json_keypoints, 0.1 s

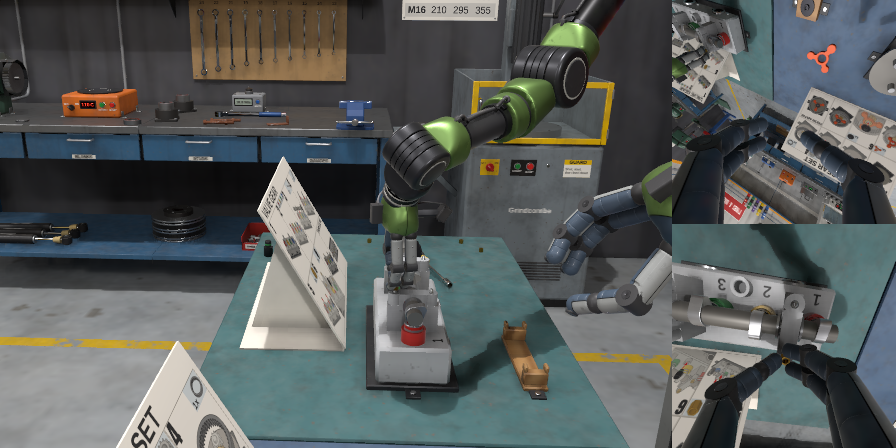R 544 136 164, 0 0 -100, -25 97 0, 1, tips 0 -11 146, 12 6 146, -12 8 146. L 409 573 357, 62 -33 -72, -1 91 -42, 36, tips 0 27 145, 12 -26 146, -12 -26 146. Base. Camera 602 1117 585, 4 -95 -32, -100 -5 1
{"right": {"points": [544.4, 136.3, 284.0, 547.0, 125.7, 164.0, 541.8, 145.8, 163.9], "thumb": [0.0, -10.7, 145.6], "index": [11.5, 6.4, 145.6], "middle": [-11.5, 7.8, 146.1]}, "left": {"points": [334.8, 612.9, 443.1, 408.5, 598.8, 345.4, 408.9, 548.2, 368.9], "thumb": [0.0, 26.8, 145.3], "index": [11.5, -25.8, 146.5], "middle": [-11.5, -26.2, 146.1]}, "base": [0.0, 0.0, 0.000]}

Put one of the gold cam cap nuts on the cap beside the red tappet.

{"right": {"points": [544.2, 137.3, 284.4, 546.7, 127.5, 164.4, 541.6, 146.8, 164.4], "thumb": [0.0, -7.2, 144.1], "index": [11.5, 6.0, 145.1], "middle": [-11.5, 6.4, 145.8]}, "left": {"points": [334.8, 613.0, 443.1, 408.6, 599.1, 345.4, 408.9, 548.3, 368.8], "thumb": [0.0, 26.4, 145.4], "index": [11.5, -26.1, 146.9], "middle": [-11.5, -26.3, 146.1]}, "base": [-0.1, 0.2, 0.000]}
